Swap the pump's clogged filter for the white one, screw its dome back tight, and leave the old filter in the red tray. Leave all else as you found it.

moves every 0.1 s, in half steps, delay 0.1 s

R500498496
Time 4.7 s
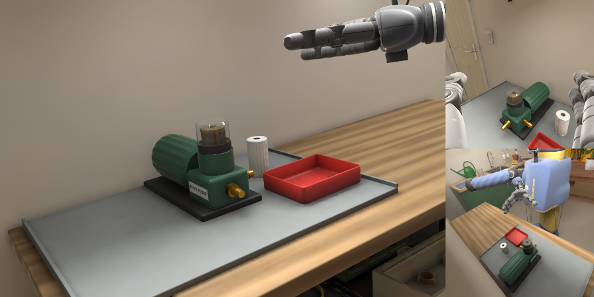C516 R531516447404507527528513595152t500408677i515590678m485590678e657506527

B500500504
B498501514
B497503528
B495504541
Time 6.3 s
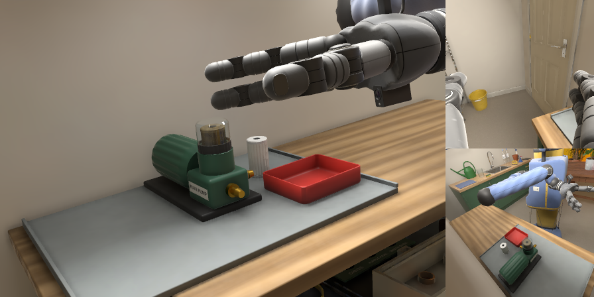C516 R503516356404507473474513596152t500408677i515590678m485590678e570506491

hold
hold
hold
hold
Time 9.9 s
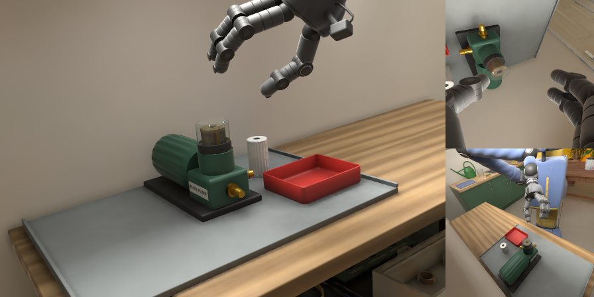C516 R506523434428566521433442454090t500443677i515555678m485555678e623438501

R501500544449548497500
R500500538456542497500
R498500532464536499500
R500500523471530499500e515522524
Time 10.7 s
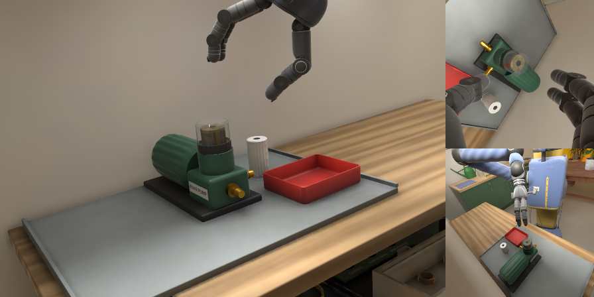C516 R506524448440579515425439526090t500443677i515555678m485555678e630448512

R500496496500500500500
hold
R501498497t500503500i500497500m500498500
R496502498498502497500t500505500i500496500m500496500e498496497
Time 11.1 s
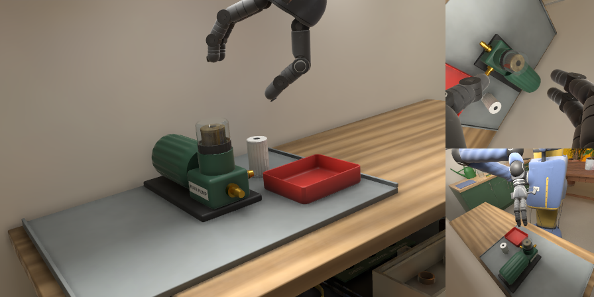C516 R506524448440579515425439526089t500443677i515555678m485555678e630449512

R490508499495506491500t500503500i500498500m500498500e493484485
R482512497494508487500t500506500i500495500m500494500e484478474
R474518500491510482500t500499500i500500501m500500501e467488473
R469522503488514477500t500499500i500501500m500501500
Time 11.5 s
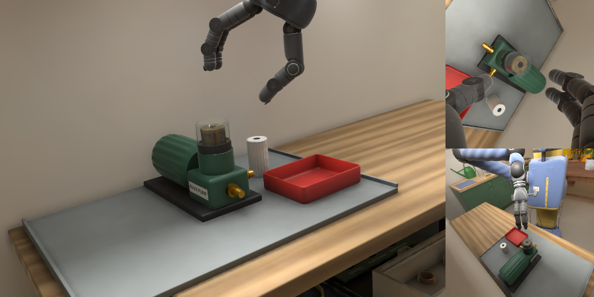C516 R503527449447584514422446532080t500448677i515551678m485551678e628445509

R465526505487516475500i500502500
R464530503486516473500e443500465
R466528502486516473500t500504500i500496500m500496500e447486453
R471528502488514472500i500497500m500497500e444494455
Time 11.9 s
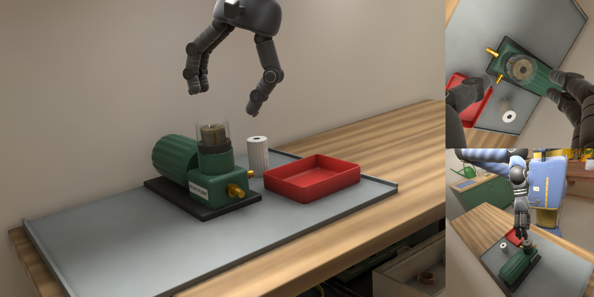C516 R496534450467594509418466546083t500447677i515553678m485553678e616445502

R472534501488510472500t500515498i500489499m500489499e438502453
R476540503490506473500t500503500i500497500m500497500e441498450
R485540502494504475500t500512498i500489499m500489499e443504453
R492536498496502479500t500494500i500502500m500503500e448514466
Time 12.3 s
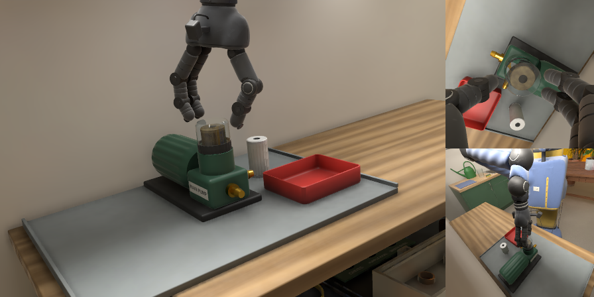C516 R491542451488599503417488554067t500456676i515545678m485545678e603443490

R496536498497500483500t500494500i500503500m500503500e458510467
R496530498498500489500t500492501m500506500e472500470
R499520498499500494500m500502501e483500480
R501508497m500501500
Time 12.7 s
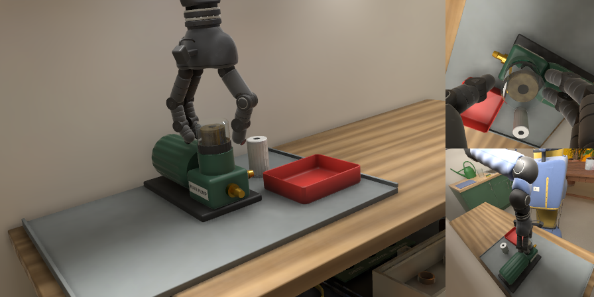C516 R490550451499600500416499555073t500451676i515547678m485547678e595444483

hold
hold
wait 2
R500498496
R500496493
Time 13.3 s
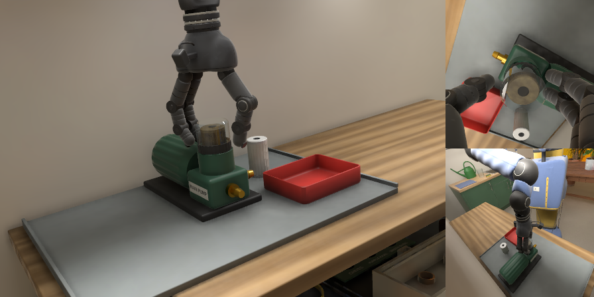C516 R490551451500600500416500554074t500451676i515547678m485548678e594443482

hold
hold
hold
R498500501502500499500t500505500i500495500m500495500
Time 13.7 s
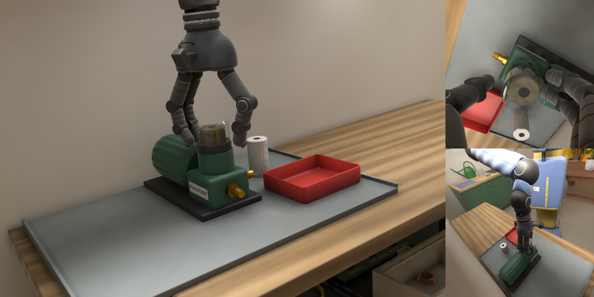C516 R490551450500600500416500554074t500451676i515547678m485548678e594443482

R498500504
R498500501t500505500i500495500m500495500
Rt500505500i500495500m500495500
Rt500505500i500495500m500495500
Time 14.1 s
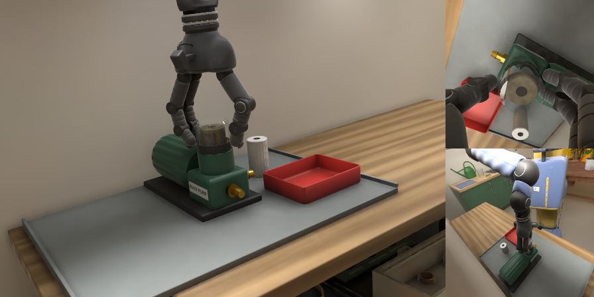C516 R489551451500600500416500554064t500456676i515542678m485543678e594444481

Rt500505500i500495500m500495500
Rt500505500i500495500m500495500
Rt500505500i500500501m500500501
Rt500501500i500501500m500501500
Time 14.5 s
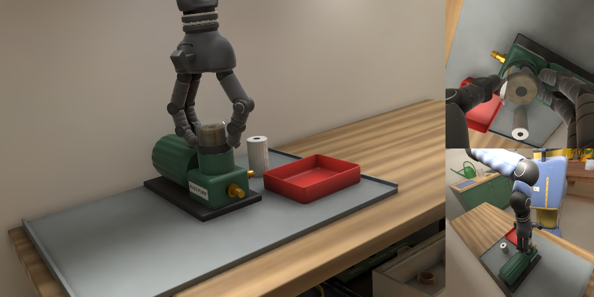C516 R489551451500600500416500554054t500462677i515538678m485539678e594444481

R501498497500498500500t500511497i500491498m500491498
R501498497500484500500t500523493i500480495m500480495
R501498497500466500500t500532489i500473493m500473493
R500496496500436500500i500475493m500475493e501480483
R500496496500410500500t500532489i500475493m500474493
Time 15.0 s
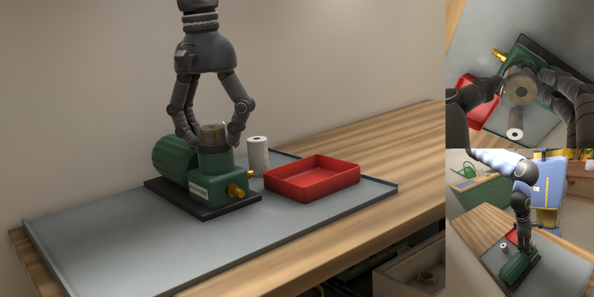C516 R489551451500600500410500544050t500464676i515536678m485537678e594443481

R500496496500400500500m500475493e504470469
R500496496500398500500
R500496496500398500500
R499496494500398500500e504470465
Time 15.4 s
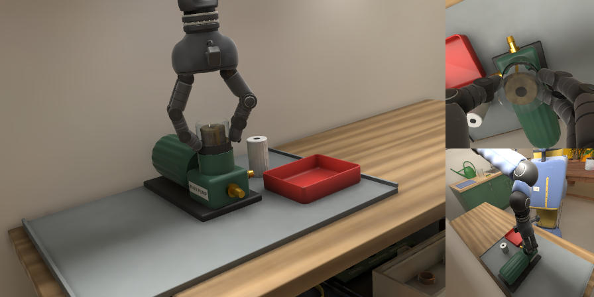C516 R489551452500600500404500473049t500464676i515536678m485536678e596436475

R500496493500398500500
R500496493500398500500
R500496493500396500500e504472460
R500496493500398500500
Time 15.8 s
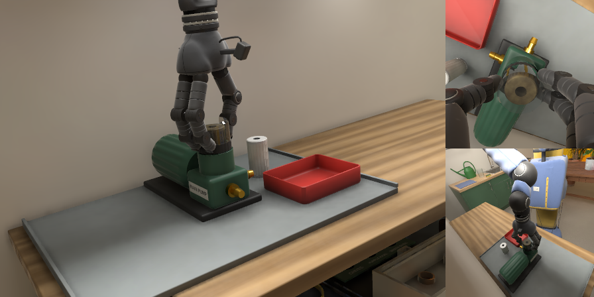C516 R489551452500600500450500413049t500463676i515535678m485536678e597429467

R502498492500398500500e501476457
R502498492500398500500
R502498492500398500500
R502498492500398500500e498480454
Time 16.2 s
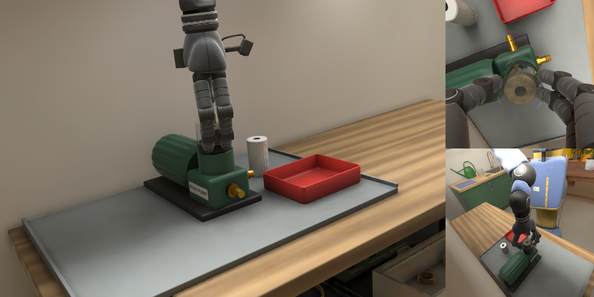C516 R489551452500600500526500403049t500463676i515535678m485535677e599422457

R502498492500398500500
R502498492499398498500
R503498493499404498500
R505498492500406500500e495498489
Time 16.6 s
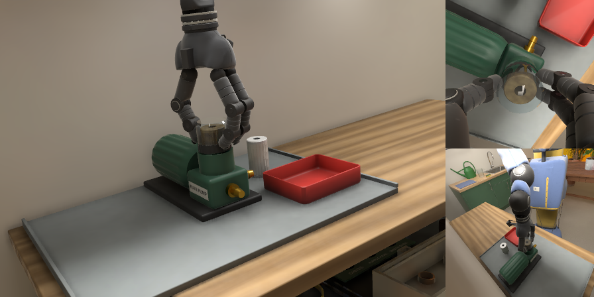C516 R489551452500600500586500449049t500463676i515535678m485535677e599418447

R505498492500408500500e495506508
R503498493499408498500e493508507
R505498492499406498500e492506503
R505498492499408498500e492506503
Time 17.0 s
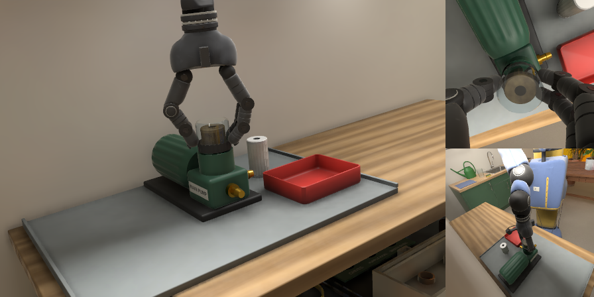C516 R489551452500600500598500518049t500463676i515535678m485535678e599417445

R504498495501408497500e492508503
R504498495502408499500e492508503
R504498495500408500500e492506503
R504498495499408498500e491506501
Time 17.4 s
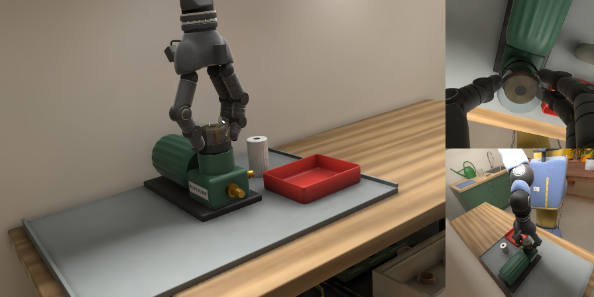C516 R489551452500600500563500578049t500463676i515535678m485535678e599417445

R504498495501408497500e491506501
R504498495502408499500e491506501
R502498496502410499500e494506501
R503498498502440499500
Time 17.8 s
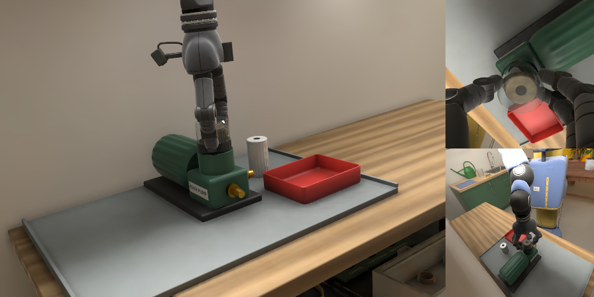C516 R489551451500600500497500600049t500464676i515535678m485536678e599417445

R503498498500478500500
hold
hold
R502498496t500520495i500485497m500485497e491510508
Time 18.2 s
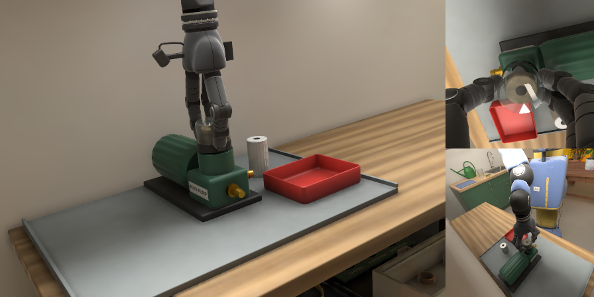C516 R489550451500600500470500595049t500464676i515535678m485536678e599416445

R501496494t500503500i500497500m500497500e492512514
Rt500499500i500501500m500501500e492510510
R501498494500504500500t500497500i500502500m500502500
R501498494500518500500t500497499i500503499m500503499e491518531
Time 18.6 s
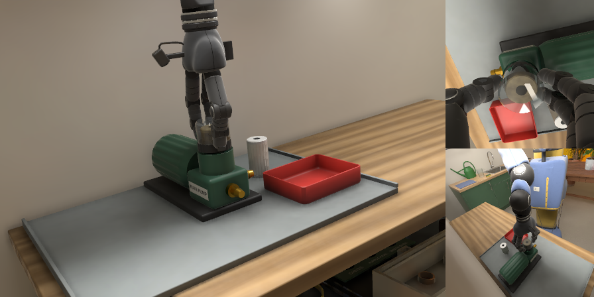C516 R489550451500600500470500595052t500462677i515537678m485538678e599417446

R501498497500538500500t500494500i500505500m500505500e491530557
R502498499500570500500i500505499
R501498497500594500500i500504500
R500496496502594499500t500498500i500501500m500501500
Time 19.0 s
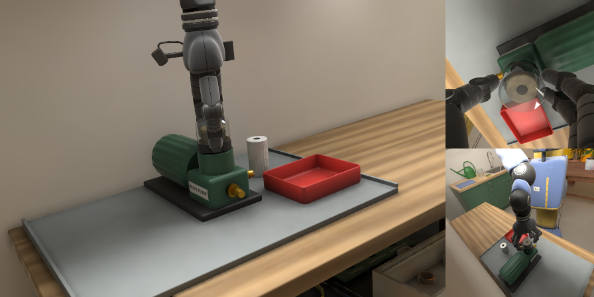C516 R489550451500600500500500600063t500457676i515542678m485543678e599421455

R501498497502586499500
R501498497500588500500e489526532
R501498497500596500500
R501498497500602500500
